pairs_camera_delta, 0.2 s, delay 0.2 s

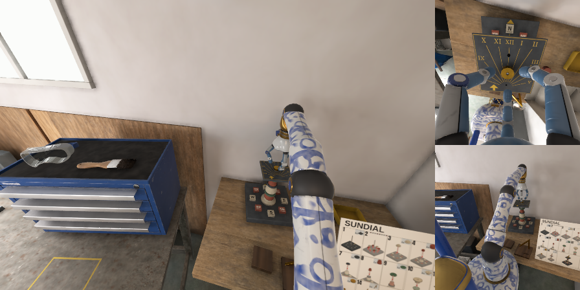R 290 87 734, -2 84 54, 85 30 -44, 49, tips 0 -33 147, 28 16 146, -28 16 146. Base. Camera 770, 0 -85 -53

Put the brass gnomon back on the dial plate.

position x=-1 y=-2 z=-16 rotation rx=-0.5 ry=-2.8 rz=-1.2 grip=+1 thumb thumb_x=+0 thumb_y=+0 thumb_z=+0 index index_x=+0 index_y=+1 index_z=+0 middle middle_x=-1 middle_y=+1 middle_z=+0 | base forward=+0 left=+0 turn_left=+0.0
